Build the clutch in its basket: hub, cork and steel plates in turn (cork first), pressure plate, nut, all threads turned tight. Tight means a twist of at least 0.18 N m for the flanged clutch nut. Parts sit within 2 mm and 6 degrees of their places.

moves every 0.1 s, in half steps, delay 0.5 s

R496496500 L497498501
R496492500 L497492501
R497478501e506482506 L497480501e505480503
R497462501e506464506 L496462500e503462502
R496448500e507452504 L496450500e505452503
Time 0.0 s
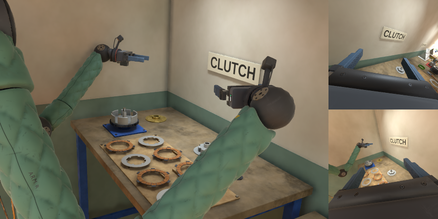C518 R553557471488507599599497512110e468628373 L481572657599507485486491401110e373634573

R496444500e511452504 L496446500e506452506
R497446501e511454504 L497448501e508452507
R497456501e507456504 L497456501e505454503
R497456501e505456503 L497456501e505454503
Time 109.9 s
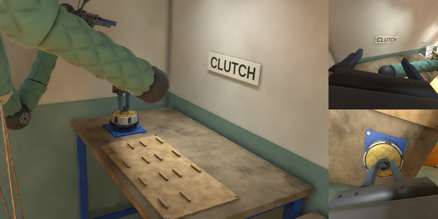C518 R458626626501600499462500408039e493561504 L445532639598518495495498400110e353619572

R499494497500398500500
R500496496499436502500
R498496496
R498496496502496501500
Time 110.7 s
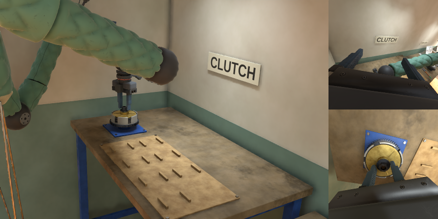C518 R458626626500600499584499446039e498550507 L445532639598518495495498400110e353619572

hold
hold
R499496497501508498500
R499496497501544498500
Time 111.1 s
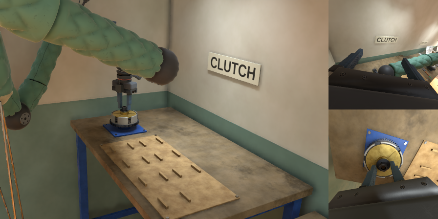C518 R458625626500600500585500447022e498550507 L445532639598518495495498400110e353619572

R499496497500586500500
R499496497500608500500e479528504
R499496497500610500500
R498496499500612500500
R498496499501610498500
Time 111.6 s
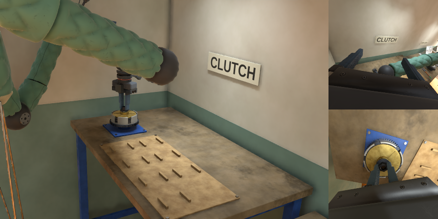C518 R458626626500600500582500442022e498551506 L445532639598518495495498400110e353619572

R498496499501610498500
R498496499500610500500e472532504
R498496499500610500500
R498498499500610500500
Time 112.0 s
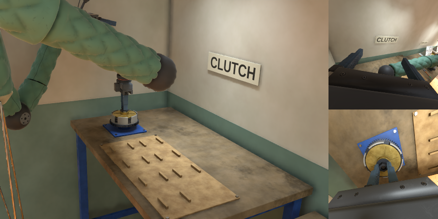C518 R458626625500600500519500402021e495558505 L445532639598518495495498400110e353619572

R498498499502610501500
R498498499502608501500e468534502
R498498499503608499500
R498498499503612499500
